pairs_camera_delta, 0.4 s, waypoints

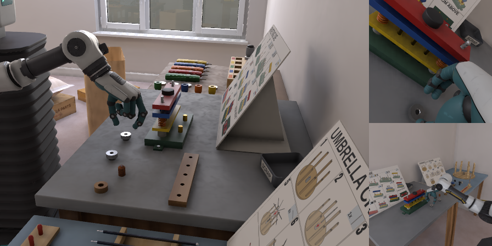R -153 -4 955, -3 92 40, 99 9 -13, 39, tips 15 20 125, 23 74 125, 6 74 125, -10 40 66, -22 39 60. Base. Camera 1232, 3 -92 -40

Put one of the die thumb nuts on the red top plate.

position x=-6 y=+32 z=+14 grip=+1 thumb thumb_x=+0 thumb_y=+0 thumb_z=+0 index index_x=+0 index_y=+0 index_z=+0 middle middle_x=+0 middle_y=+0 middle_z=+0 ring ring_x=+0 ring_y=+0 ring_z=+0 little little_x=+0 little_y=+0 little_z=+0 | base forward=+0 left=+0 turn_left=+0.0
